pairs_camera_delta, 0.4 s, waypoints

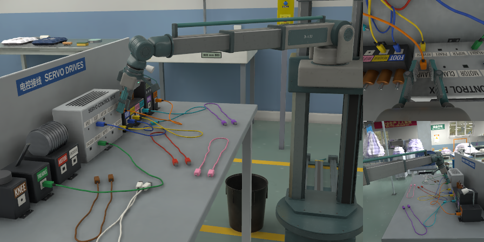R -210 -50 1601, -32 87 38, -29 30 -91, 26. Base. Camera 537, -4 -95 -30

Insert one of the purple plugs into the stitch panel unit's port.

position x=+44 y=-30 z=-4 rotation rx=-0.1 ry=-3.8 rz=-1.2
